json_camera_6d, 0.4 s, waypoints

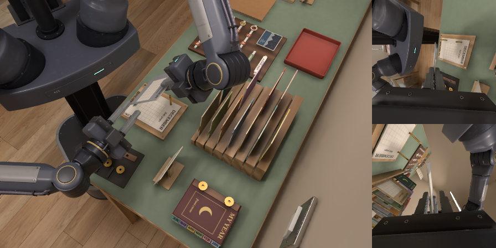R -143 -37 777, 53 -74 41, -61 -67 -42, 25. L -48 -101 768, -59 2 81, 61 67 42, 2. Base. Camera 1654, -1 -49 -87
{"right": {"position": [-0.143, -0.037, 0.777], "rotation": [-0.590, 0.025, 0.807, -0.608, -0.672, -0.424], "gripper": 0.025}, "left": {"position": [-0.048, -0.101, 0.768], "rotation": [0.533, -0.743, 0.405, 0.611, 0.669, 0.424], "gripper": 0.002}, "base": [0.000, 0.000, 0.000]}

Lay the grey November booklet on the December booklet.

{"right": {"position": [-0.113, -0.064, 0.800], "rotation": [-0.590, 0.024, 0.807, -0.607, -0.672, -0.424], "gripper": 0.025}, "left": {"position": [-0.048, -0.101, 0.769], "rotation": [0.533, -0.743, 0.405, 0.610, 0.669, 0.425], "gripper": 0.000}, "base": [0.000, 0.000, 0.000]}
